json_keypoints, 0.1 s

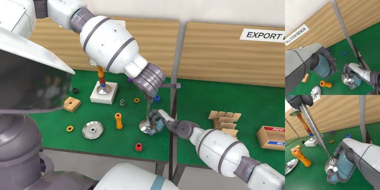R 606 -20 21, -28 72 -64, 93 36 -1, 38, tips 23 18 142, 22 98 144, 9 54 93. L 602 -26 232, 0 0 -100, -88 -47 0, 2, tips 23 -47 153, 33 -68 154, 8 -70 154. Base. Camera 56 -215 865, 64 26 -73, 39 -92 1
{"right": {"points": [640.0, -106.4, 97.5, 579.0, -30.9, 21.2, 632.7, -10.0, 20.7], "thumb": [22.5, 18.4, 142.5], "index": [22.4, 98.2, 143.7], "middle": [8.7, 54.4, 93.2]}, "left": {"points": [602.4, -25.7, 352.1, 592.8, -30.6, 232.1, 612.1, -20.5, 232.1], "thumb": [22.7, -46.6, 152.6], "index": [33.5, -67.8, 154.4], "middle": [8.2, -69.8, 153.6]}, "base": [0.0, 0.0, 0.000]}

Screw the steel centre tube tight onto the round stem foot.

{"right": {"points": [638.6, -106.2, 89.1, 584.4, -28.4, 12.6, 624.0, -12.9, 12.1], "thumb": [16.6, 20.5, 142.0], "index": [21.4, 94.0, 143.0], "middle": [8.7, 54.3, 93.6]}, "left": {"points": [602.4, -24.9, 351.0, 592.8, -26.3, 231.0, 612.8, -25.5, 231.1], "thumb": [21.8, -55.2, 149.5], "index": [32.5, -63.2, 152.6], "middle": [8.2, -66.4, 152.5]}}
